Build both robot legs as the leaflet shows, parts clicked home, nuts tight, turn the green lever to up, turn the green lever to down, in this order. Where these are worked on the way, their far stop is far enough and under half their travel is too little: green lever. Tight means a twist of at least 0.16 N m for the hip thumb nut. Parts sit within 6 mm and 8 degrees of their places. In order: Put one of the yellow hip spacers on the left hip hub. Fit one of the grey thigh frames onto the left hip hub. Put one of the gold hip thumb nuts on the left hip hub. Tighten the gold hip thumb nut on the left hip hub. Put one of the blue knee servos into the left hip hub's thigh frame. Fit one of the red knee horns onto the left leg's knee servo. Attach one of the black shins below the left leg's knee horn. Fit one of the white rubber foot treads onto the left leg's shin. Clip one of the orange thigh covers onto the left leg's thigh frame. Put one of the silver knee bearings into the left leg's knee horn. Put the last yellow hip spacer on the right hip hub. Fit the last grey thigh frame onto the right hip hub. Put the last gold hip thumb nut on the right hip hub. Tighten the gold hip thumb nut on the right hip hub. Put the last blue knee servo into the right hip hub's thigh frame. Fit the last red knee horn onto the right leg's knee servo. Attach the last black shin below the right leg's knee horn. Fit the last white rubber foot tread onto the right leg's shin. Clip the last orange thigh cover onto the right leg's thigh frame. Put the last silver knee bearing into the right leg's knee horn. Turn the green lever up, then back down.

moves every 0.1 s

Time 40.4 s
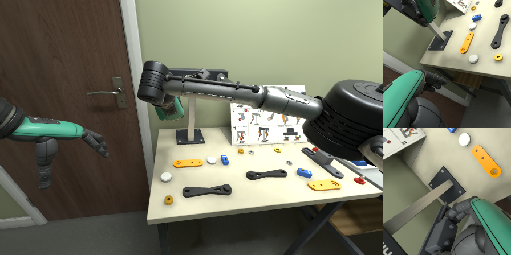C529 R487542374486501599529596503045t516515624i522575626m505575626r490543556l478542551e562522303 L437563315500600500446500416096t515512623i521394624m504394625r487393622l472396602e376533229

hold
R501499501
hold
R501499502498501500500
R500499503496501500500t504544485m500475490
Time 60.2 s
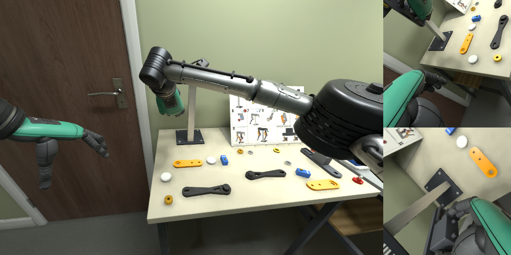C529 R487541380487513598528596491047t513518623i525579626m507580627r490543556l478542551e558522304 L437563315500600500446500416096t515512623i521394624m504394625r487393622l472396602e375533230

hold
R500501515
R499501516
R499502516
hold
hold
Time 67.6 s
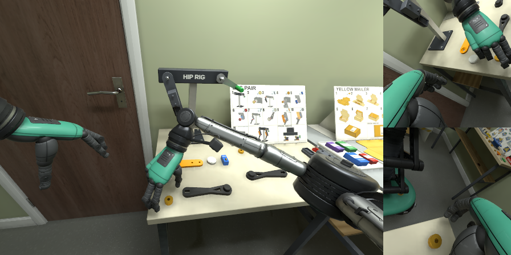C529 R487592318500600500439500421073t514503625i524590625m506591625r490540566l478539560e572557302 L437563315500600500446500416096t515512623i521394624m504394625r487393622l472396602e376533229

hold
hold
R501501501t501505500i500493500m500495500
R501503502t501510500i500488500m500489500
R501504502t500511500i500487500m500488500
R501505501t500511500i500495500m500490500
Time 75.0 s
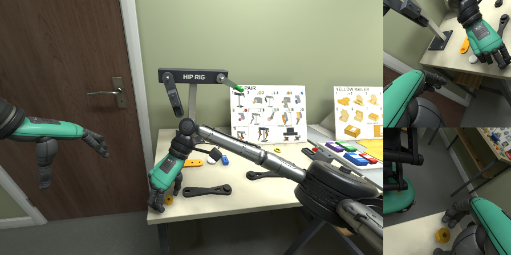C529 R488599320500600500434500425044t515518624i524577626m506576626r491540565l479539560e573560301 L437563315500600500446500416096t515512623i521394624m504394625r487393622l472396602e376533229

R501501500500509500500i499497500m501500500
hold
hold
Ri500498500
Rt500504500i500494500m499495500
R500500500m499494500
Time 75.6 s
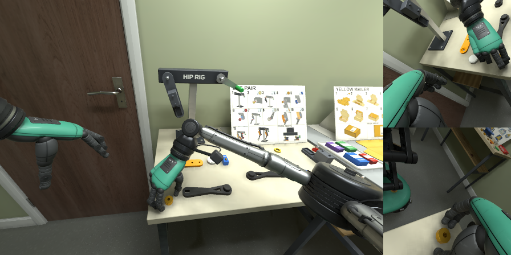C529 R488599319500600500430500429039t515520624i523573626m507573626r491540565l479539560e575561300 L437563315500600500446500416096t515512623i521394624m504394625r487393622l472396602e376533229

Rt500504500i500494500m499494500
Rt500504500i500494500m500494500
Ri500494500m500494500
Rt500504501i500494500m500494500
Rt500504500i500494499m500494499
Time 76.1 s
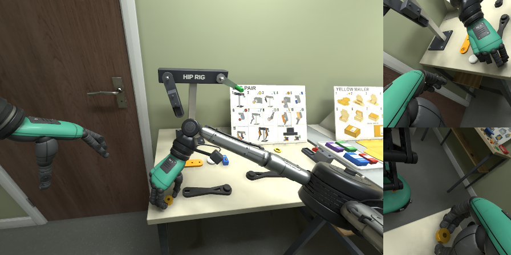C529 R488599319500600500430500429024t515525625i523565626m506564626r491540565l479539560e575561300 L437563315500600500446500416096t515512623i521394624m504394625r487393622l472396602e376533229

Rt500505500i500493500m500494500
Rt500506500i500494500m500495500
Rt500502500i500499500m500500499
R500501500t500510497i499497498m500497498r499500499l500500499
Rt501517495i499494497m500494497r500500497l500500497
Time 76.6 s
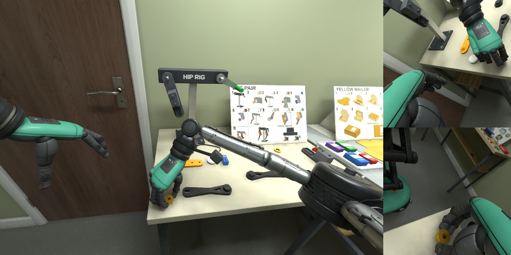C529 R488599319500600500430500429019t515528625i524562626m506561625r490540565l479539559e575561300 L437563315500600500446500416096t515512623i521394624m504394625r487393622l472396602e375533229

Rt502520494i499491497m500492497r500500497l501500497
Rr500500497
Ri498489496m499490496r500500497l501501498
Ri498489497l501500498
Rr500500497l500500498
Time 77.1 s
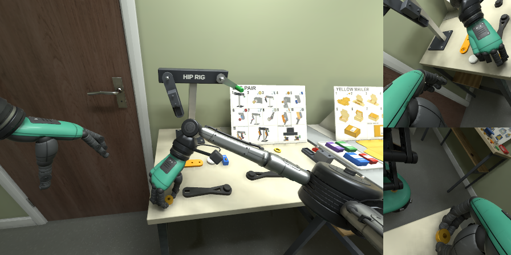C529 R488599319500600500430500429018t515528624i524561625m506560625r490540560l479540555e575561300 L437563315500600500446500416096t515512623i521394624m504394625r487393622l472396602e376533229

Rt502519494i498490497l500500498
R500500500m500492496r500501497l500500498
R500496501502500500500
R500490502505500501500l500501498
R500478506511501502500
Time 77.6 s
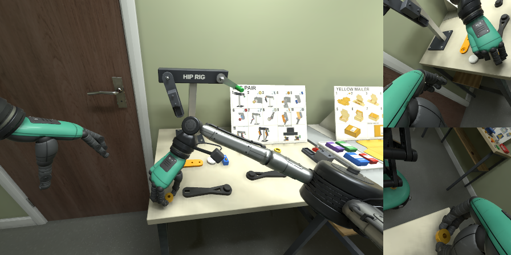C529 R488596320499600505430503429018t515528624i524561626m506560625r491541557l479540552e575560300 L437563315500600500446500416096t515512623i521394624m504394625r487393622l472396602e376533229

R499465510520502503500r499501499
R499454515527502504500
R498449520529502505500r499501499l500501499
R498447523530503505500e510472500
R497447524530502505500e508473500
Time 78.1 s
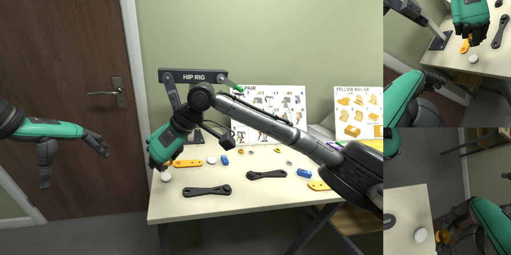C529 R486570333493584554425531442018t515528624i524561626m506560625r490542556l478542551e581548301 L437563315500600500446500416096t515512623i521394624m504394625r487393622l472396602e376533229

R497448526529502506500e506478499
R497450527529502506500
R497450529529501506500
R497452530529501506500
R497454533530501506500
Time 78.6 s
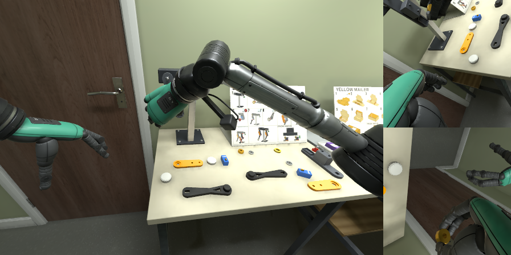C529 R484542350488542590419548466018t515528624i524561626m506560625r490542556l478542551e583539300 L437563315500600500446500416096t515512623i521394624m504394625r487393622l472396602e376533229

R497456535530501507500
R496463535528501506500
R496473533525500505500
R497484526517500504500e500503500
R499493519508500502500
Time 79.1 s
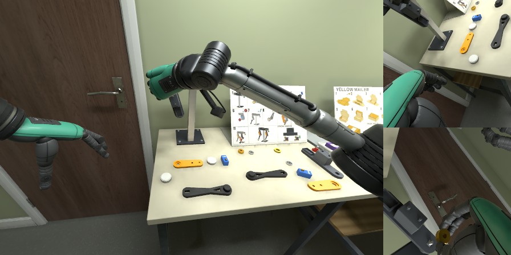C529 R482525368487501599414550488018t515529624i524561626m506560625r490542556l478542551e583539300 L437563315500600500446500416096t515512623i521394624m504394625r487393622l472396602e376533229

R499498511
R499500504501500500500
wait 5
R500500500
hold
hold
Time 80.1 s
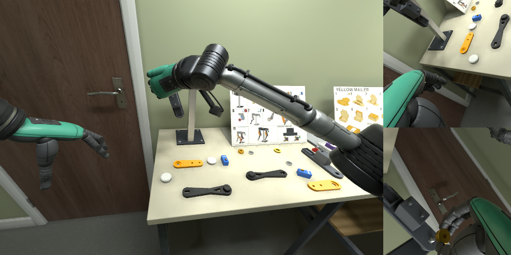C529 R482525370487500599414550489018t515529624i524561626m506560625r490542556l478542551e582539301 L437564315500600500446500416096t515512623i521394624m504394625r487393622l472396602e376533229

R500500501
R499500506
R498500511
R498499512i498489496m500492497r500501500
R498499509
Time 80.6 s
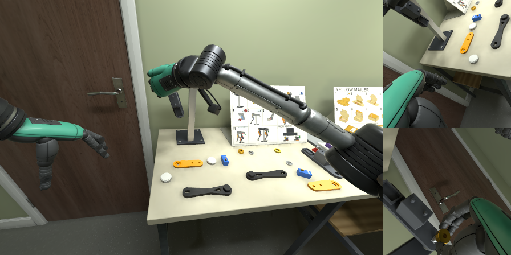C529 R481525374487500599414550489018t515528624i524561626m506560625r490542556l478542551e580539301 L437564315500600500446500416096t515512623i521394624m504394625r487393622l472396602e376533229

R499499505
hold
R500499499500500500500
R500500499
hold
R500499501499501500500
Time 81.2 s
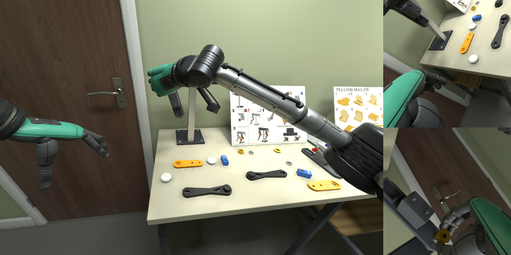C529 R481525375487500599414550488018t515529624i523561626m506560625r490543556l478542551e579539302 L437564315500600500446500416096t515512623i521394624m504394625r487393622l472396602e376533229

R500499501499502500500
R499499503499502500500
R499500505
R500499505
R500499504
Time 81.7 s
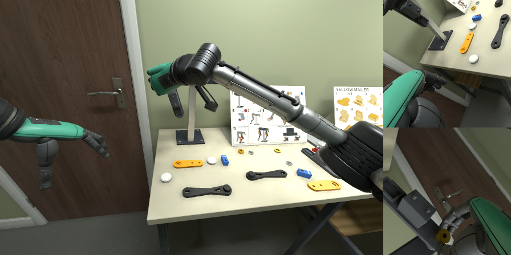C529 R481525377489502599414550490018t515529624i523561626m506560625r490543556l478542551e578538302 L437564315500600500446500416096t515512623i521394624m504394625r487393622l472396602e376533229

R500499505
R500500505
R500500505
R500500500
hold
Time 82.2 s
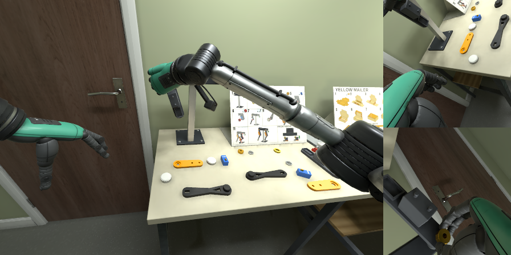C529 R480525378489502599414550490018t515528624i523561625m506560625r490543556l478542551e577538303 L437563315500600500446500416096t515512623i521394624m504394625r487393622l472396602e375533229

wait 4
Rt501511497i499494498m500496498
Rt500501500i500499500m500499500
Rt500499500i500501500m500501500
Rt500499500i500502500m500502500
Rt500499500i500502500m500502500
Rt500498500i500503500m500503500
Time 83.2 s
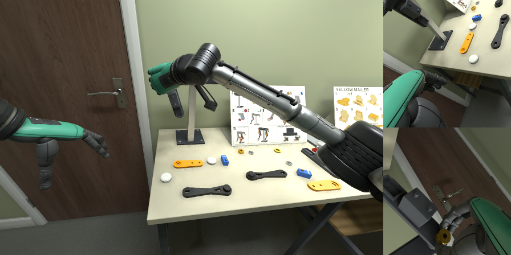C529 R480525378489502599414550490023t515526625i524564626m506563625r490543556l478542551e577538302 L437564315500600500446500416096t515512623i521394624m504394625r487393622l472396602e376533229

Rt500494500i500507500m500509500r500498502l500499501
Rt500496500r500499504l501498505
Rt500499500r500497505l500499504
Rr500499506l500499503
Rl500500502
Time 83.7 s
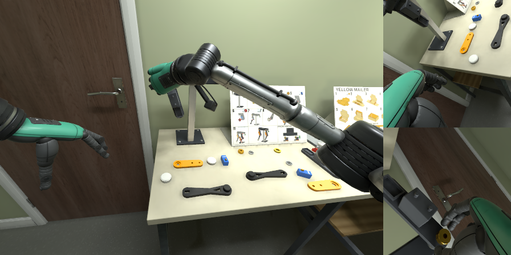C529 R480525378489502599414550490034t515522625i524570626m506571625r490540563l478540555e577538302 L437563315500600500446500416096t515512623i521394624m504394625r487393622l472396602e375533229

Rr500501503
R506501500r500500502l501500502
R519504501r500500502
R523502502l500500502
R513493502m500498500l500500502
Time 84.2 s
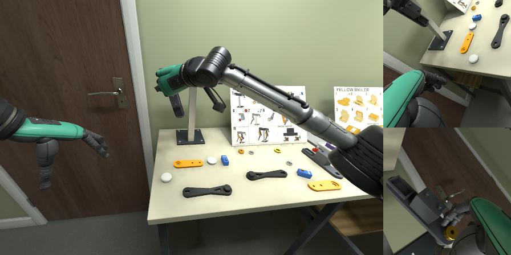C529 R486526378488502599414550489038t515523625i524570626m506580627r490540566l478540558e582539301 L437564315500600500446500416096t515512623i521394624m504394625r487393622l472396602e376533229

R503486502m500492499
R498483501m500487498
R495481501m499485498
R493479500m499484497
R486488499i497490499m500487497
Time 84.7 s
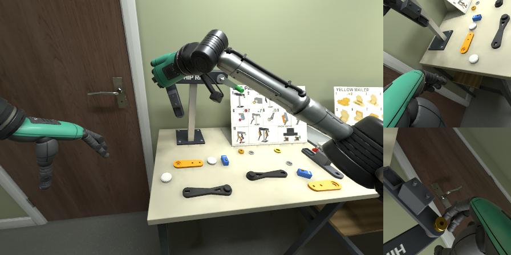C529 R482519378489502599414550489035t515523625i525579626m506566625r490540566l478540559e578536302 L437563315500600500446500416096t515512623i521394624m504394625r487393622l472396602e376533229

R474505498i497486498m500499499
R472518497i499491498m500505501
R485520498i500499500m500506502
R499516499i501503501m500504501
R507516500
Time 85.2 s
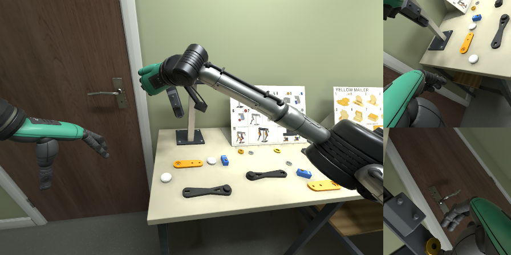C529 R474526377489501599414550490036t508519624i523570625m506570625r490540566l478540559e572538304 L437564315500600500446500416096t515512623i521394624m504394625r487393622l472396602e376533229

R510517501t506505500
R512519502t511506500
R520513504t518507500
R533501505t522510501
R532489505t521515499
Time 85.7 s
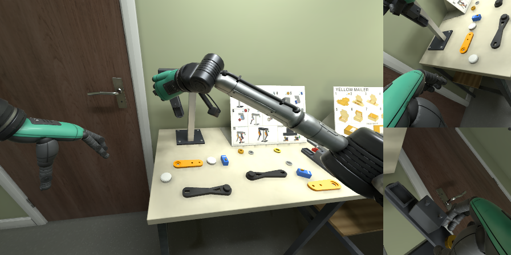C529 R485529379489502599414550490032t518524624i524571625m506571625r490540566l478540559e580541301 L437564315500600500446500416096t515512623i521394624m504394625r487393622l472396602e375533229

R515479502t503503500e510488496
R501479499t496498500
R495477499t493496501m499492499
R494478500m498486498
R492479499m498485496
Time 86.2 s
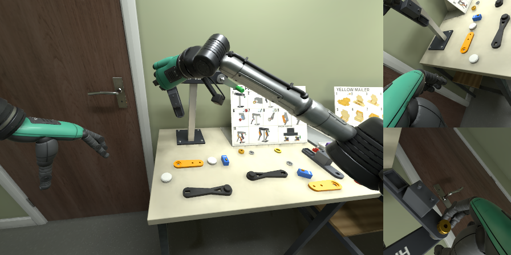C529 R484521378489503599414550489039t515523625i526581626m506572626r490540566l478540559e580536301 L437563315500600500446500416096t515512623i521394624m504394625r487393622l472396602e376533229

R486488498i497490499m499488497
R474505498i497486499m500499500
R472518497i498490498m501504501
R485520498i500499500
R499516499i501503500
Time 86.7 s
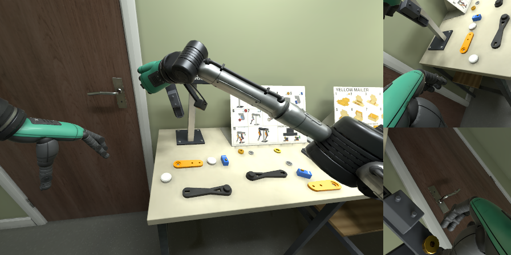C529 R474525377489501599414550490034t511520625i523568625m506570625r490540566l478540559e572537304 L437564315500600500446500416096t515512623i521394624m504394625r487393622l472396602e376533229

R507516500
R510517501t506504499
R512518502t512505500
R520513503t518507500
R533501505t522510501
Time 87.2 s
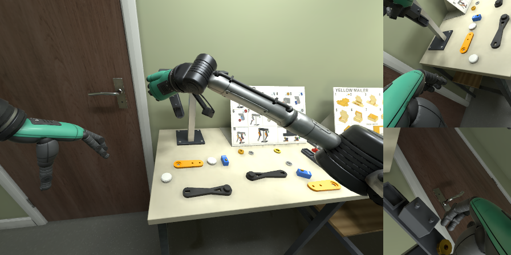C529 R481530378489502599414550490037t512518624i524570625m507570625r490540566l478540559e577540303 L437564315500600500446500416096t515512623i521394624m504394625r487393622l472396602e376533230

R532489505t521515499
R515478502t502503500
R501479500t496498501
R495478499t493496501m498492499
R494479499m497486498
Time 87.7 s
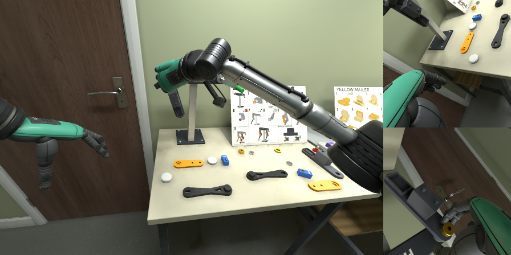C529 R485523378489503599415551489040t516524624i526577626m507579627r490540566l478540559e581537301 L437563315500600500446500416096t515512623i521394624m504394625r487393622l472396602e376533229

R492479499m498485497
R486488498i496490499m499488497e487491503
R474504497i496487499m500498500
R472517497i498490499m500503501
R484521499i500499500m501505501
